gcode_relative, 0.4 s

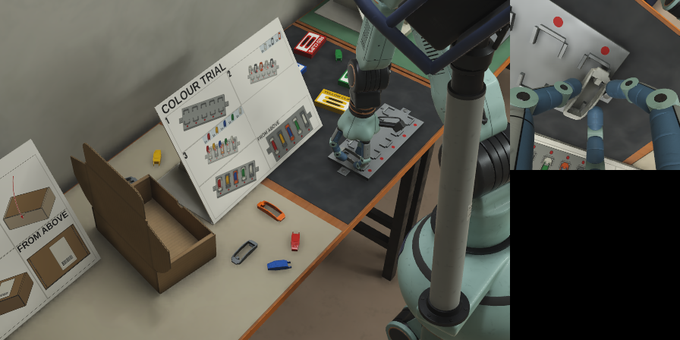R 309 -122 841, 4 0 -100, -1 100 0, 28, tips 0 -24 146, 18 11 146, -18 11 146. Base. Camera -333 1053 2131, 44 -55 -71, -78 -63 0

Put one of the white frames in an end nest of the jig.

G91 G1 X0.5 Y-4.2 Z-3.1 A0.1 B2.6 C2.0 S13.4
